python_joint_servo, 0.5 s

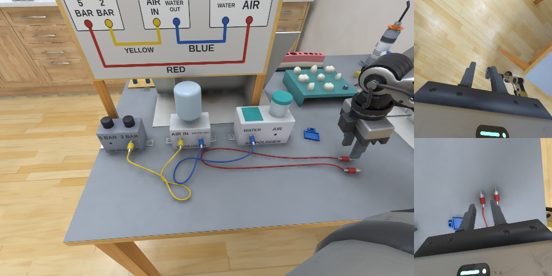R joints 114 110 -120 116 -110 95 -52, 242 -522 906, -10 -19 -98, -87 48 0, 33. L joints 112 75 -106 101 94 -89 25, 429 400 1021, 10 0 -99, 0 -100 0, 33. Torso joints 418. Base. Head -27 46. Camera 112 -37 1292, 62 -32 -72, -46 -89 0
right.servo_j([1.990, 1.918, -2.095, 2.032, -1.922, 1.654, -0.911])
right.gripper.move(0.033)
left.servo_j([1.961, 1.309, -1.847, 1.761, 1.643, -1.561, 0.443])
left.gripper.move(0.033)
torso.move(0.418)
base.move(0.000, 0.000, 0.000)
head.move(-0.474, 0.803)

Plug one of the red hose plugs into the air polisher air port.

right.servo_j([1.987, 1.924, -2.098, 2.019, -1.929, 1.648, -0.909])
left.servo_j([1.962, 1.308, -1.847, 1.761, 1.643, -1.562, 0.443])
